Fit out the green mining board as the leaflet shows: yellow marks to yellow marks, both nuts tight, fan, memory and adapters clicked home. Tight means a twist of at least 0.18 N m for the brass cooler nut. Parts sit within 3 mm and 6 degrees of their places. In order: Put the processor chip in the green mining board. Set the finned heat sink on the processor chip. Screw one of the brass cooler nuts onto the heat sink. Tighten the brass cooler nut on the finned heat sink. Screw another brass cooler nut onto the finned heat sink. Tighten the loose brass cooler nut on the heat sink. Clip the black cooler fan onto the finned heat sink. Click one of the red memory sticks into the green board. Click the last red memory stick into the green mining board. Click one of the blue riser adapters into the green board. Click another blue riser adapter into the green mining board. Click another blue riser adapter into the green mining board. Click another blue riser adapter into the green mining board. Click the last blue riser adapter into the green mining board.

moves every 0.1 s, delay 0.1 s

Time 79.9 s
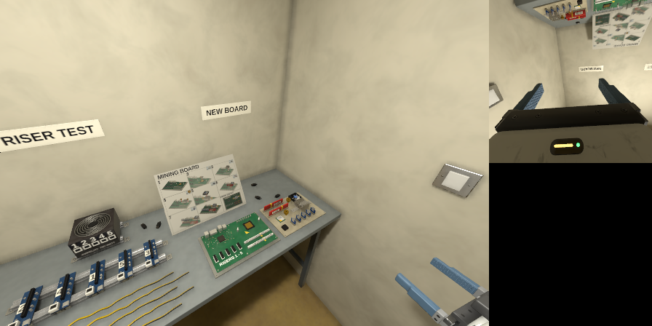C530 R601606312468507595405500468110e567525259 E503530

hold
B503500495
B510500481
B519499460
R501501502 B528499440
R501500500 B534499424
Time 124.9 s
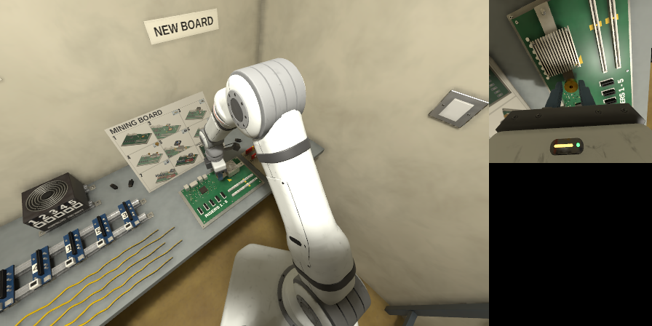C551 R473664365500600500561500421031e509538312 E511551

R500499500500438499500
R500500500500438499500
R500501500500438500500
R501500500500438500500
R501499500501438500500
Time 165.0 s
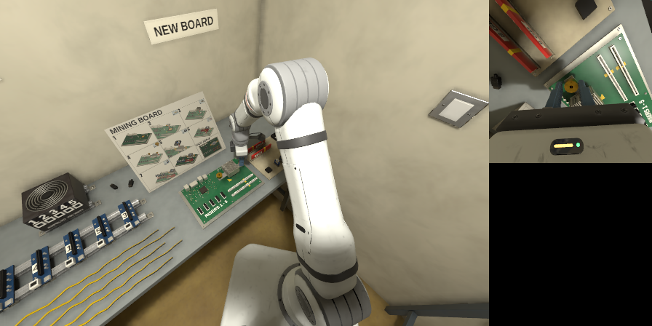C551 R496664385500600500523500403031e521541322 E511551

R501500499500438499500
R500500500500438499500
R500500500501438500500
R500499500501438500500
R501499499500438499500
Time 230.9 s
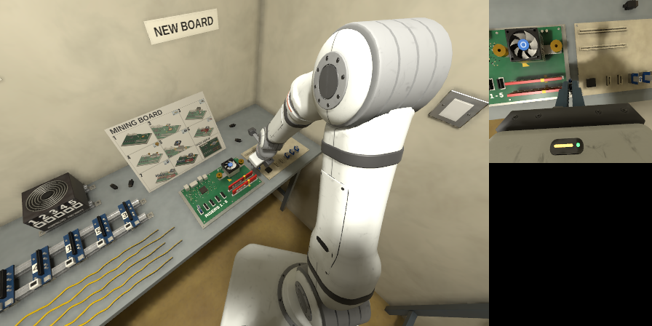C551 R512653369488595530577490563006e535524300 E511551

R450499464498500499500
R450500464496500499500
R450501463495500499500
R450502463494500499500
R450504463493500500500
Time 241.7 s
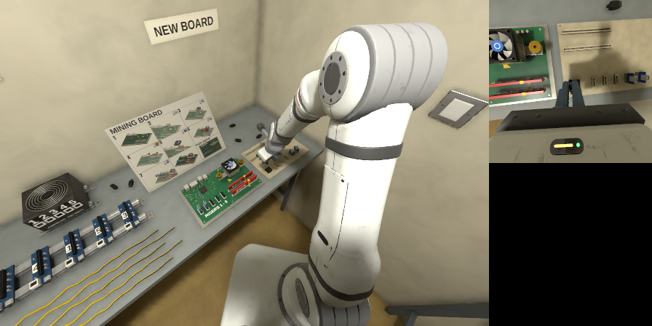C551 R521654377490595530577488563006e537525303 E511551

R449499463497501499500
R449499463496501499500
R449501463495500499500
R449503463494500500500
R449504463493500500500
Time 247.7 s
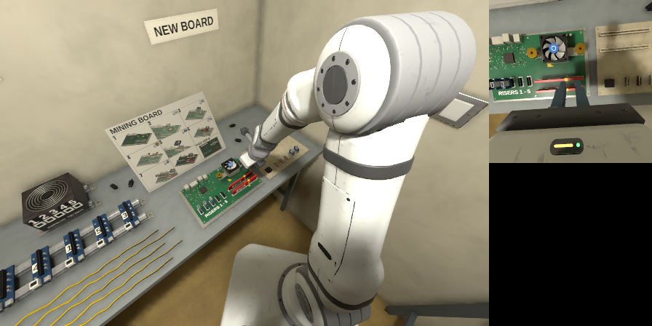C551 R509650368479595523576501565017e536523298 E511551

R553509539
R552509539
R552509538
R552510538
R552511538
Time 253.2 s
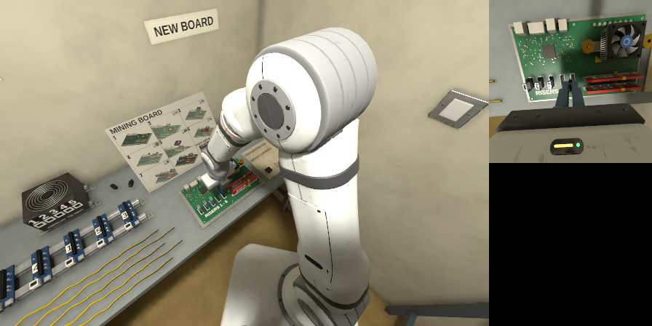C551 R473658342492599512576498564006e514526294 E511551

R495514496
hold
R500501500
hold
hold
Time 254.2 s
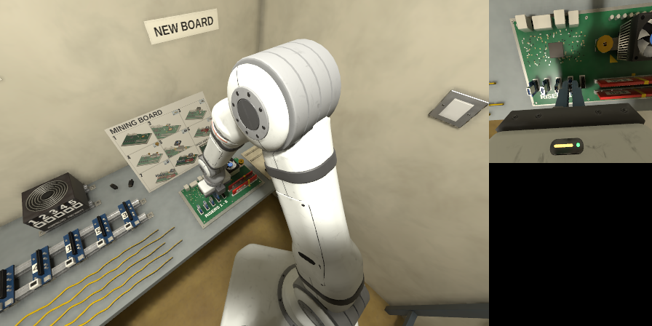C551 R472664341491599510577500564006e511528297 E511551

R500502500
R500502501502500501500
R500501501504500503500
R500501500507500506500
R501502500509500507500
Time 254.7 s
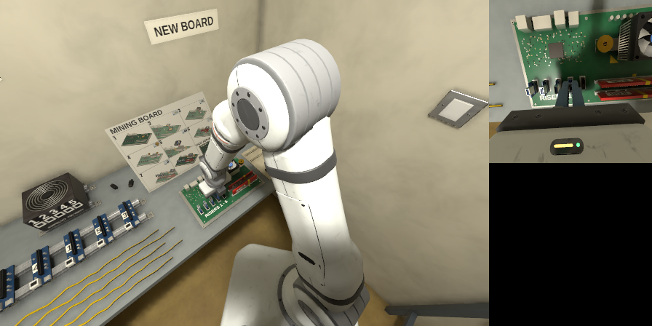C551 R472664341487598515576500564006e511527296 E511551

R501505500508500506500
R500508500505500504500
R500510501
R500510501
R500510501
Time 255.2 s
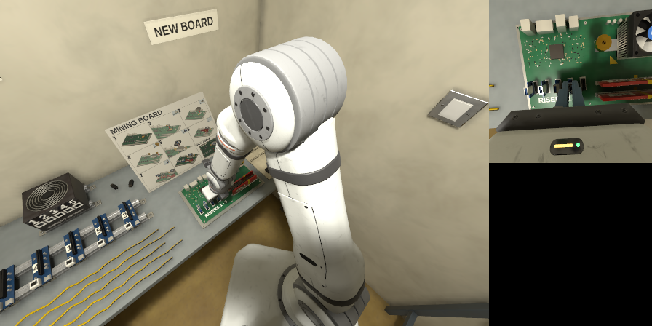C551 R472665341481595523576500564006e511527296 E511551

R500509501
R500506500
R500503500500500500500
hold
hold
R501501500
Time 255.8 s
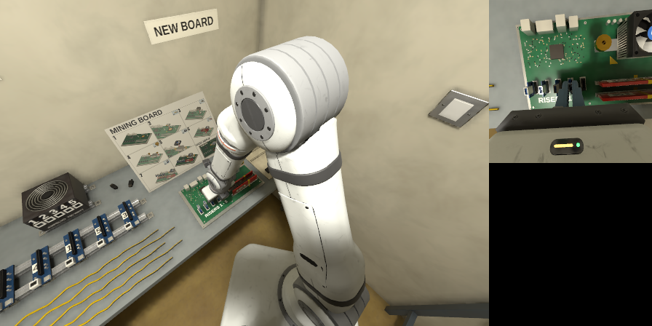C551 R472665341481595523577500564006e512527295 E511551

R501499500
hold
hold
R501499500500500500511
hold
hold
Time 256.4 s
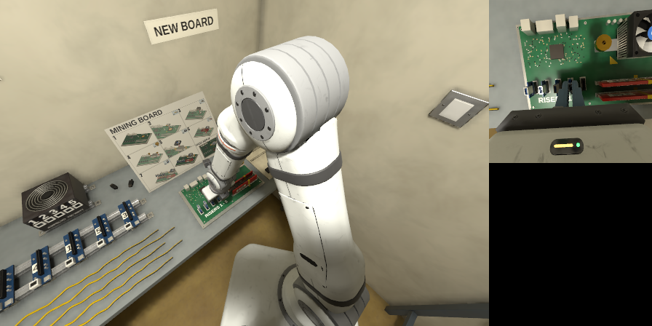C551 R472665341480595523576500564006e512527295 E511551

hold
hold
hold
R501489501
R503477503
R513467509
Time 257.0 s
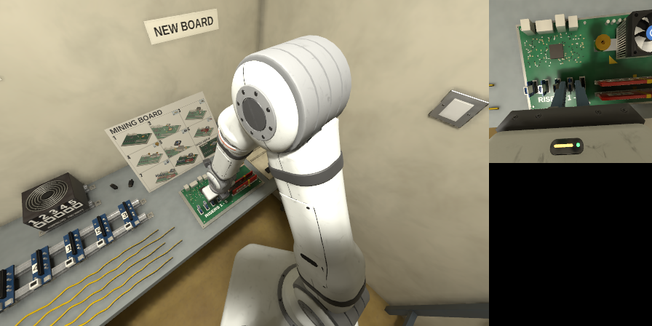C551 R473662341480595523576500564017e515525292 E511551

R524467517
R537473528
R546482535
R552491539
R553496540
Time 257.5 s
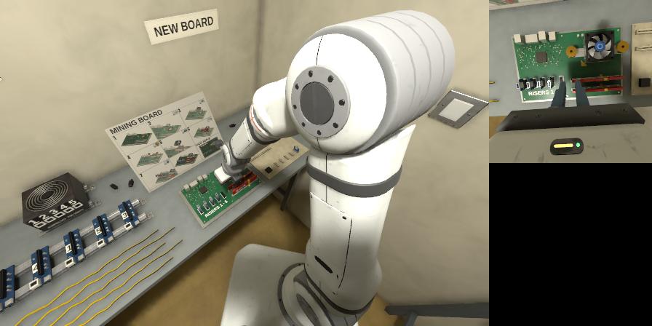C551 R486650351480595523576500564017e527520289 E511551

R554501539
R554503540
R554505540
R553506539
R553507539
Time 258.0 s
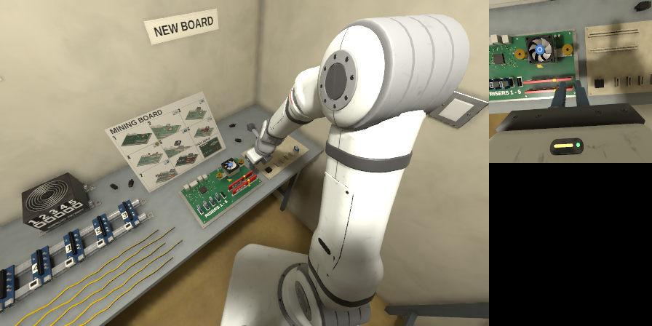C551 R515650373480595523576501565017e539524302 E511551

R553508539
R553509539
R552509539
R552509539
R552510538
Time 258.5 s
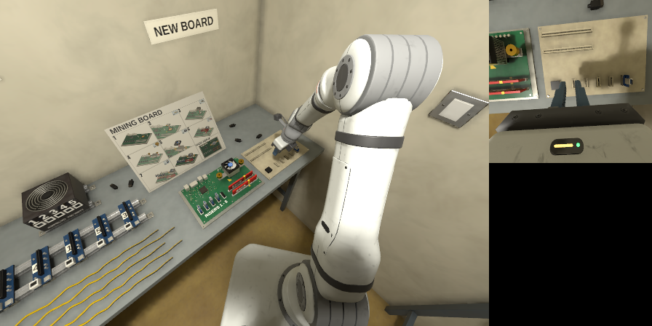C551 R542654394480595523576501565017e551533316 E511551

R552511538
R549512536
R538513528
R525512518
R512507509
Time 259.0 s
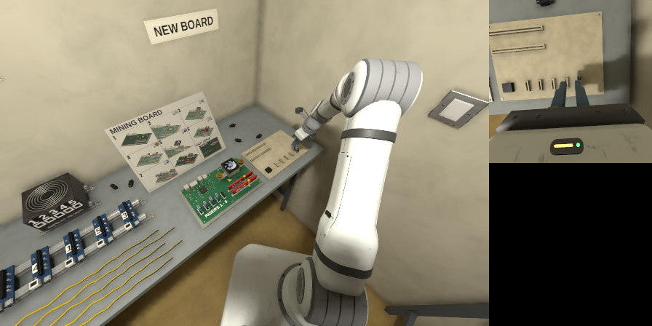C551 R564659410480595523576501565017e560543327 E511551

hold
R500500500
hold
R500501500501500500500
R500504500
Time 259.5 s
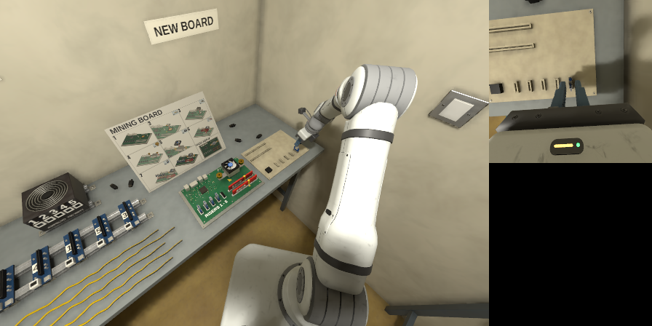C551 R567661412480595523576500565017e562546329 E511551

R500507499
R500510499
R500512499
R500512500
R500510500
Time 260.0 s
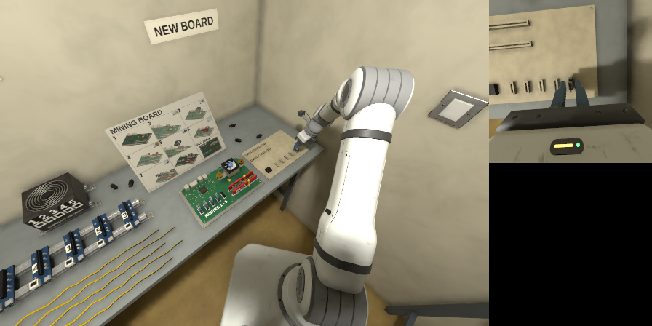C551 R567665412480595524576500565017e563548330 E511551

hold
R500502499
R500500500
hold
R500500500500500500483
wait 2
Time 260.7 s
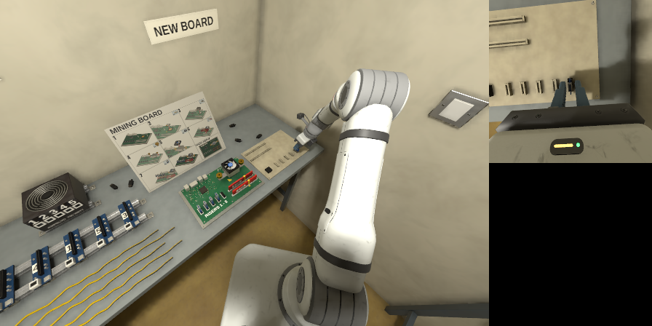C551 R567668412480595524576500565017e563549332 E511551

hold
hold
hold
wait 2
R499492499
R496484497
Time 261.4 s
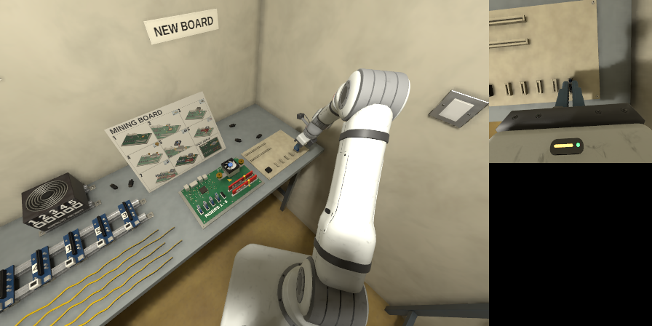C551 R567668412480595524576500565006e563549331 E511551

R485479490502501498500
R473479481503501496500
R461482471504501495500
R454485466504501494500
R450488463503501495500
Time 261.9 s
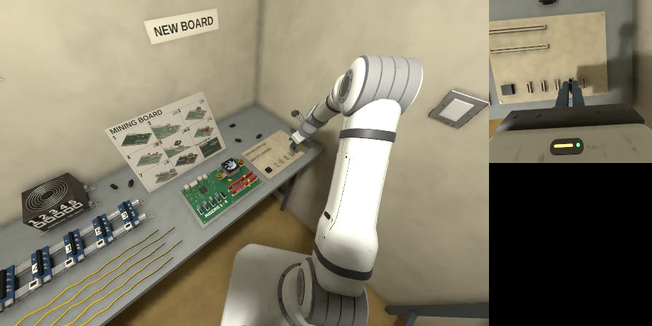C551 R555658403486595529577493563006e553536320 E511551

R448490463502500495500
R449491463501500496500
R448492463500501497500
R448493462499501498500
R448494462498500498500
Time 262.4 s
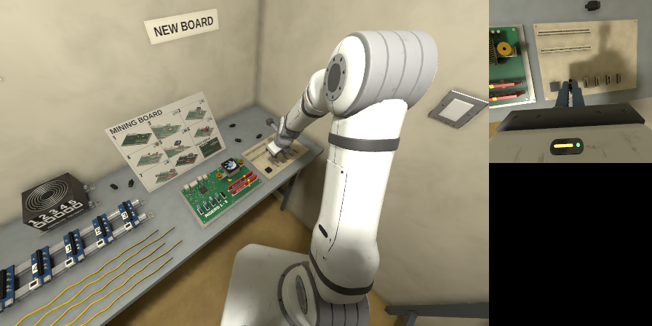C551 R529654384494595532577484562006e538526305 E511551

R448495462497500499500
R447496462496500500500
R447497462495500500500
R447499462493500501500
R447502462492500502500
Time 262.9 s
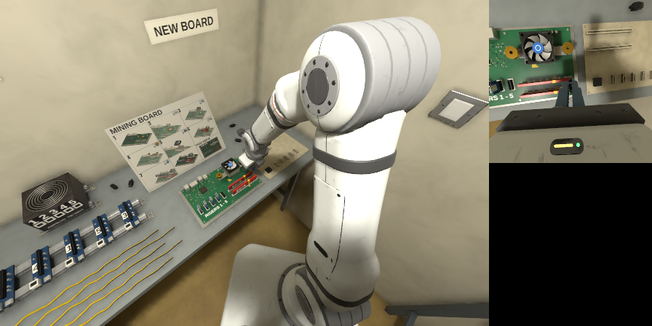C551 R505652367496596527576486563006e529523296 E511551

R448506462492500503500
R452512465491500503500
R459519470491500503500
R472524481
R485524490497500502500
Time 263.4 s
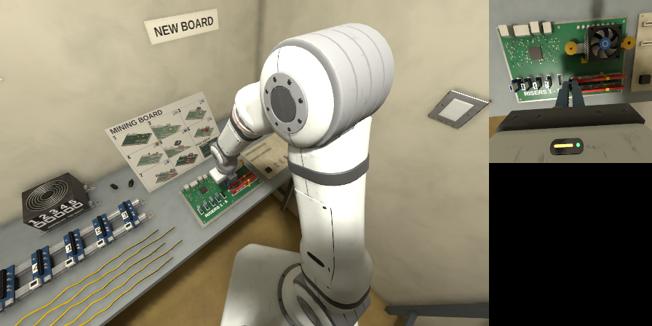C551 R479657347492599513577497564006e516526295 E511551

R495515497
R499506500
hold
hold
R501501500
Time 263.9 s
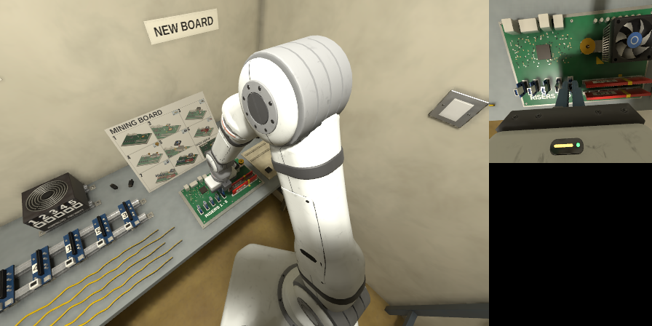C551 R477662346491599512577499564006e514527298 E511551

R502502500499500500500
R501504499
R500504500
R500503500
hold
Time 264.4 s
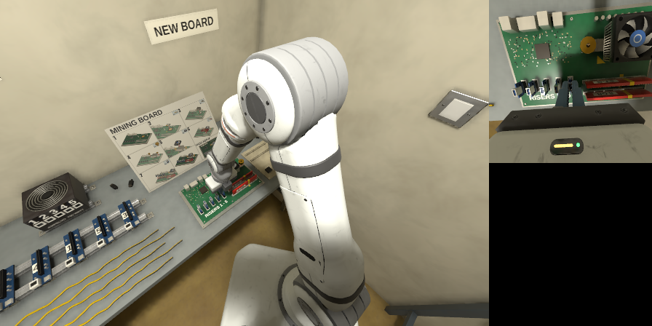C551 R477664346491599511577500564006e514528299 E511551

R500502501502500501500
R500502501504500503500
R500502501507500506500
R500503500509500508500
R500505500508500506500
